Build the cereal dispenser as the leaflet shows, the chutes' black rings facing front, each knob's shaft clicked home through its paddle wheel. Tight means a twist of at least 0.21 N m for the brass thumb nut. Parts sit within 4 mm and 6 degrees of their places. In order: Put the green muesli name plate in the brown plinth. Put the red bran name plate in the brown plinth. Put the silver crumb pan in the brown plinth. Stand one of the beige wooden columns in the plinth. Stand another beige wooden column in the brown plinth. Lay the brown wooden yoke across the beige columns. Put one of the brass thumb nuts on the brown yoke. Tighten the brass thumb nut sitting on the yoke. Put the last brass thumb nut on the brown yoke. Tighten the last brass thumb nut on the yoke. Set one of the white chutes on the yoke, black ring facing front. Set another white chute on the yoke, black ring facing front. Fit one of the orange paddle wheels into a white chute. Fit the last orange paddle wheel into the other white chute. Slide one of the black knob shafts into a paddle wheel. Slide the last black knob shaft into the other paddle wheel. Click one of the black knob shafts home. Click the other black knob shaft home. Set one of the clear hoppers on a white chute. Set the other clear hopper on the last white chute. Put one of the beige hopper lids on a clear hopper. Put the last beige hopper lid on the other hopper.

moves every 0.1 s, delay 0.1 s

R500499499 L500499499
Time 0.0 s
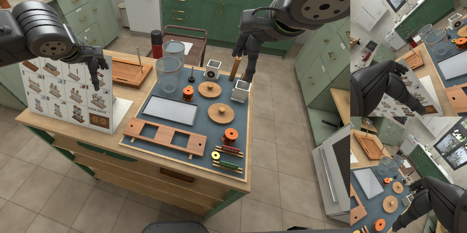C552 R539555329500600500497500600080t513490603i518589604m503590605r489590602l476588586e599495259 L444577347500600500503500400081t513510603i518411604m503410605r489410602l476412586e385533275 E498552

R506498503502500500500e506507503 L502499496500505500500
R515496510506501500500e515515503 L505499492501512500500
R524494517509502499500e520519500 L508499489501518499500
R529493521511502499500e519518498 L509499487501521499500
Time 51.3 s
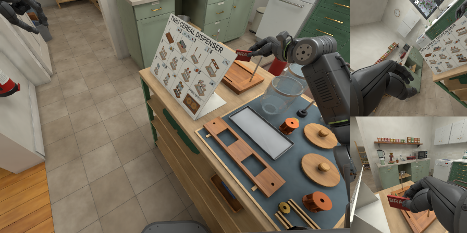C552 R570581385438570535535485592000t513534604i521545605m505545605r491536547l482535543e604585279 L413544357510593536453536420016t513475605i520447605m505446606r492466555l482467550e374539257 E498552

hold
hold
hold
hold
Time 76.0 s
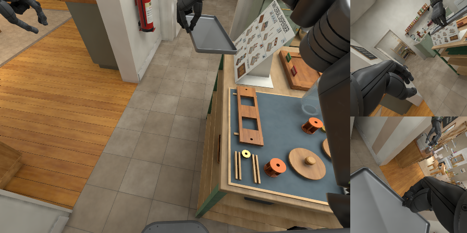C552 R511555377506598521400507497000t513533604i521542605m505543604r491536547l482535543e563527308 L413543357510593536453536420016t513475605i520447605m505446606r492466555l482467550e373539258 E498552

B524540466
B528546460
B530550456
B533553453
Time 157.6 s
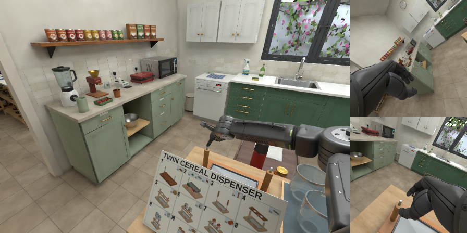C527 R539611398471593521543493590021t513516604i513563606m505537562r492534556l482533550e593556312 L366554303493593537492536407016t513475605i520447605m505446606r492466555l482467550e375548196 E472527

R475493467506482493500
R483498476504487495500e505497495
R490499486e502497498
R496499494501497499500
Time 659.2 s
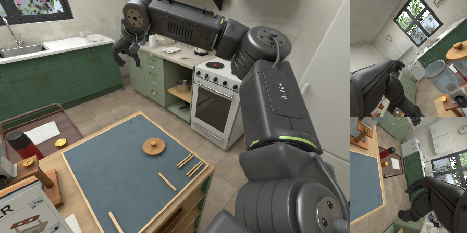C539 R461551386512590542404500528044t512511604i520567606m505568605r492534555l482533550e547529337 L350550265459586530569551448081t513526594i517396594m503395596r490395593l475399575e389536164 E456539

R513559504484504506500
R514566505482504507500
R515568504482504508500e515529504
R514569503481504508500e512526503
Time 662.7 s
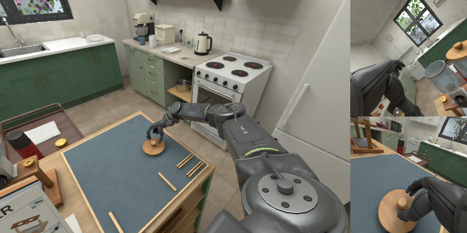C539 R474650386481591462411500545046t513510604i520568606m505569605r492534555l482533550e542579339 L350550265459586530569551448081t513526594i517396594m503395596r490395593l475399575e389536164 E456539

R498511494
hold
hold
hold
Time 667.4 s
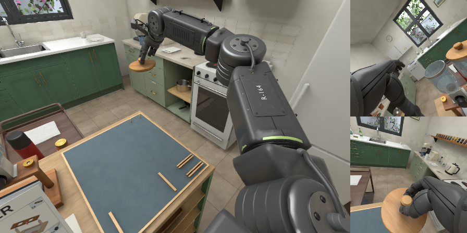C539 R465553418458591497493500600020t514520605i520553606m506554605r492536547l482535543e533531338 L350550265459586530569551448081t513526594i517396594m503395596r490395593l475399575e389536164 E456539

R497473506
hold
hold
hold
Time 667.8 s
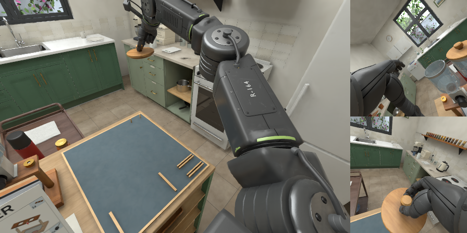C539 R465546420458591500501500600020t514520605i520553606m506554605r492536547l482535543e526528337 L350550265459586530569551448081t513526594i517396594m503395596r490395593l475399575e390536164 E456539

hold
hold
R501499498 B500499505
B499498513
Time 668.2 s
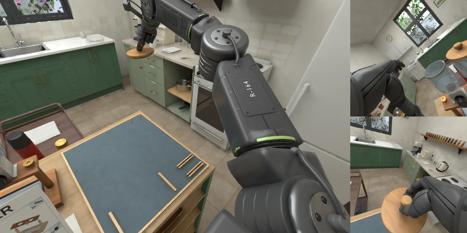C539 R464546420458591500501500600020t514520605i520553606m506554605r492536547l482535543e526528337 L350550265459586530569551448081t513526594i517396594m503395596r490395593l475399575e389536164 E456539

B497496523
B496494532
B496492540
B495490548
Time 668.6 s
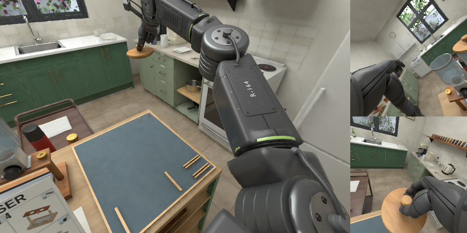C539 R465546420458591500501500600020t514520605i520553606m506554605r492536547l482535543e526528337 L350550265459586530569551448081t513526594i517396594m503395596r490395593l475399575e390536164 E456539

B495489555
B494488562
B494487568
B493486572
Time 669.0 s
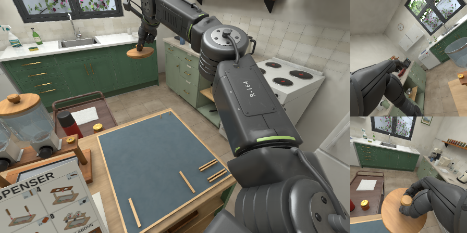C539 R465546420458591500501500600020t514520605i520553606m506554605r492536547l482535543e526528337 L350550265459586530569551448081t513526594i517396594m503395596r490395593l475399575e389536164 E456539

B493485576
B493485578
B493484580
B492484580
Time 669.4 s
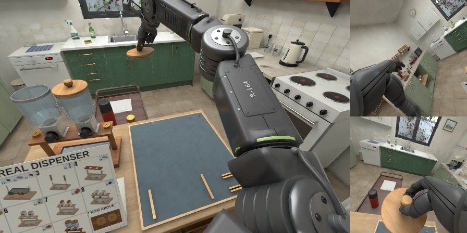C539 R465546420458591500501500600020t514520605i520553606m506554605r492536547l482535543e526528337 L350550265459586530569551448081t513526594i517396594m503395596r490395593l475399575e389536164 E456539

B492484579
B493485577
B493486575
Rt501519494i499489496m499493497 B493487571
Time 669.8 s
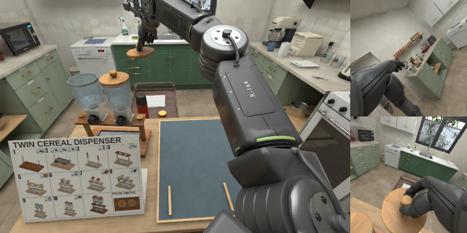C539 R465546420458591500501500600020t514520605i520553606m506554605r492536547l482535543e526528337 L350550265459586530569551448081t513526594i517396594m503395596r490395593l475399575e389536164 E456539

B494487565
B495488559
B495490552
B495492545
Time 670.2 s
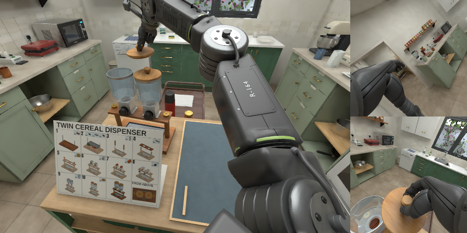C539 R464546420458591500501500600020t513521604i521553606m505554605r492536547l482535543e526528337 L350550265459586530569551448081t513526594i517396594m503395596r490395593l475399575e389536164 E456539

B496493537
B497494528
B498496518
B499498509
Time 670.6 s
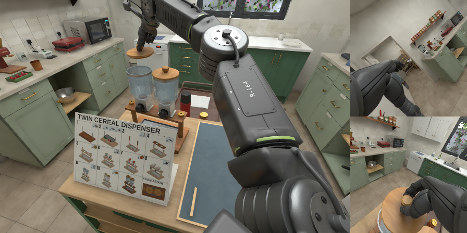C539 R465546420458591500501500600020t512521604i521553606m505554605r492536547l482535543e526528337 L350550265459586530569551448081t513526594i517396594m503395596r490395593l475399575e389536164 E456539

hold
hold
Rt503518495
hold
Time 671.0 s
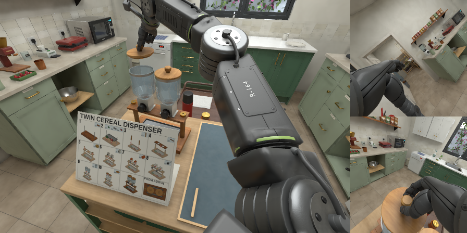C539 R465546420458591500501500600020t513521604i521553606m505554605r492536547l482535543e526528337 L350550265459586530569551448081t513526594i517396594m503395596r490395593l475399575e389536164 E456539

hold
hold
hold
R501501498
R501511498500500502500
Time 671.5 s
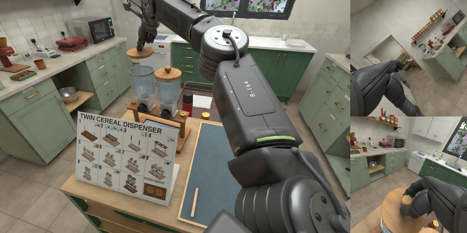C539 R465546420458591500501500600020t513521604i521553606m505554605r492536547l482535543e526528337 L350550265459586530569551448081t513526594i517396594m503395596r490395593l475399575e389536164 E456539

R501523499500500505500
R501533499500499507500
R501535499500499507500
R501526499500499506500
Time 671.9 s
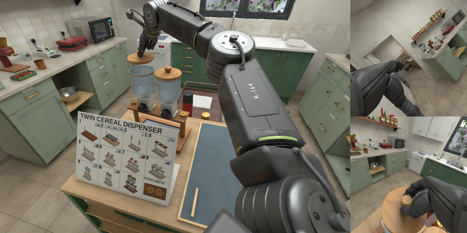C539 R464555420453588500501500600020t513521604i521553606m505554605r492536547l482535543e532532339 L350550265459586530569551448081t513526594i517396594m503395596r490395593l475399575e389536164 E456539

hold
R500505497
hold
hold
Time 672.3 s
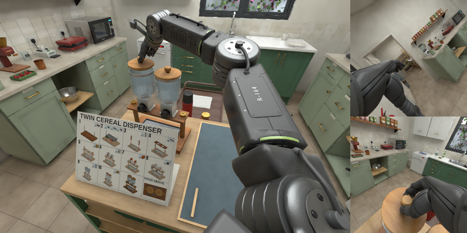C539 R464559420450587500500500600020t513521604i521553606m505554605r492536547l482535543e535535339 L350550265459586530569551448081t513526594i517396594m503395596r490395593l475399575e389536164 E456539

R501499498
Rt504519495
hold
hold
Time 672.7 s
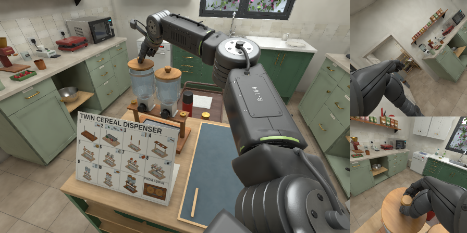C539 R464559420450587500500500600020t514521605i521553606m505554605r492536547l482535543e535535339 L350550265459586530569551448081t513526594i517396594m503395596r490395593l475399575e389536164 E456539

R502499498
hold
hold
hold
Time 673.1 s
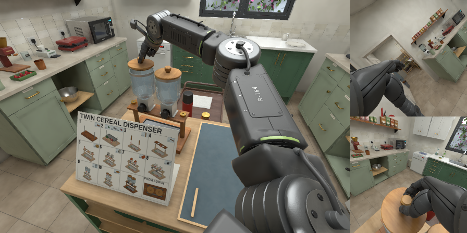C539 R464559420450587500500500600020t514521605i521553606m505554605r492536547l482535543e535535339 L350550265459586530569551448081t513526594i517396594m503395596r490395593l475399575e389536164 E456539

R501499498
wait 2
R501500498500500499500t502518494i497488496m500494498
R500502498
R499504498500500498500
R499506498
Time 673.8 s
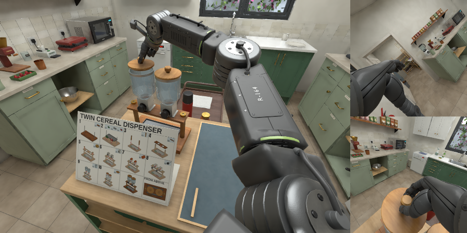C539 R464560420451587500500500600020t514521604i520553606m505554605r492536547l482535543e535535340 L350550265459586530569551448081t513526594i517396594m503395596r490395593l475399575e389536164 E456539

R499507498500500498500
R500507498
R500507498
R501506498t501518495i499488496
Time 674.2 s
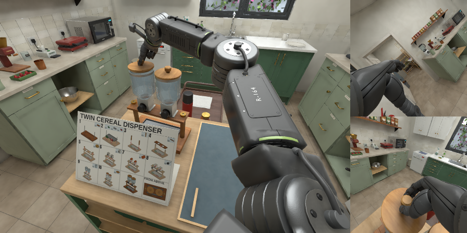C539 R464562420453588500500501600020t514521604i519553606m505554605r492536547l482535543e535535340 L350550265459586530569551448081t513526594i517396594m503395596r490395593l475399575e389536164 E456539

R501506498
hold
R501502498
hold
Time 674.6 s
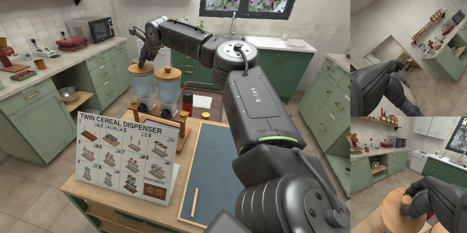C539 R463564420453588500500501600020t513521604i521553606m505554605r492536547l482535543e535536340 L350550265459586530569551448081t513526594i517396594m503395596r490395593l475399575e389536164 E456539

hold
hold
Rt502515496i498491497m500495498
Rt501506499i499496499m500498499
Rt500499500i500501500m500501500
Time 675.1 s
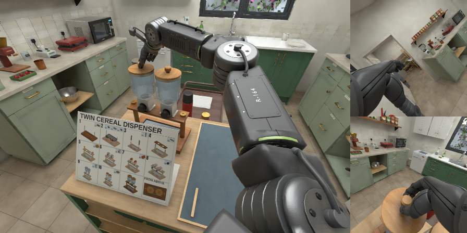C539 R463564420453588500500501600020t513520604i520553606m505554605r492536547l482535543e535536340 L350550265459586530569551448081t513526594i517396594m503395596r490395593l475399575e389536164 E456539

Rt500499500i500501500m500501500
Rt500499500i500502500m500502500
Rt500498500i500502500m500502500
Rt500496500i500505500m500505500r500500501l500500501
R501499499t500491500i500512500m500510500l500499503
